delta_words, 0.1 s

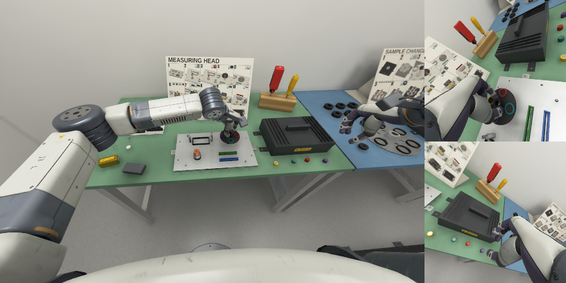R 426 319 302, 0 100 0, 13 0 99, 26, tips 15 26 124, 23 67 125, 6 67 125, -10 40 66, -21 39 60. L 78 436 426, 0 100 0, -65 0 -76, 9, tips 15 -30 124, 16 -62 125, 6 -45 63, -10 -43 56, -22 -42 51. Base. Head -5 49. Camera 509, 0 76 66, 100 0 0

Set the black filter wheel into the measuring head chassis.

R right 0 close 1t500500500i500500500m500500500r500500500l500500500 L down 3 tipaway 0 close 9t501489497i502511497m500500500r500500500l501501501
